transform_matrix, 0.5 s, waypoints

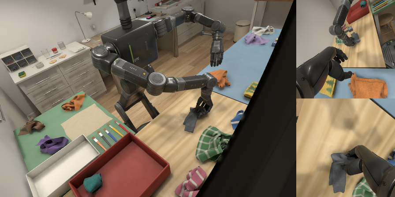R 409 87 824, -15 -70 -70, 15 68 -72, 4, tips 16 38 123, 20 58 125, 4 57 125, -12 53 122, -28 55 109. L 331 375 1002, 4 -7 -100, -47 88 -8, 44, tips 15 -17 124, 21 -76 126, 4 -77 125, -13 -77 122, -28 -79 109. Base. Camera 843 -561 1619, -63 44 -64, 68 72 -17
right matrix: -0.978 0.148 -0.150 0.409 0.211 0.682 -0.700 0.087 -0.001 -0.716 -0.698 0.824; gripper: 0.004; thumb: 0.016 0.038 0.123; index: 0.020 0.058 0.125; middle: 0.004 0.057 0.125; ring: -0.012 0.053 0.122; little: -0.028 0.055 0.109
left matrix: -0.881 -0.471 0.040 0.331 -0.473 0.878 -0.073 0.375 -0.001 -0.083 -0.997 1.002; gripper: 0.044; thumb: 0.015 -0.017 0.124; index: 0.021 -0.076 0.126; middle: 0.004 -0.077 0.125; ring: -0.013 -0.077 0.122; little: -0.028 -0.079 0.109
base: 0.000 0.000 0.000

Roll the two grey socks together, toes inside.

right matrix: -0.977 0.168 -0.128 0.410 0.211 0.758 -0.618 0.092 -0.006 -0.631 -0.776 0.825; gripper: 0.000; thumb: 0.016 0.043 0.121; index: 0.021 0.055 0.123; middle: 0.004 0.057 0.124; ring: -0.012 0.057 0.122; little: -0.028 0.059 0.109
left matrix: -0.881 -0.472 0.044 0.331 -0.474 0.877 -0.081 0.374 -0.001 -0.092 -0.996 1.003
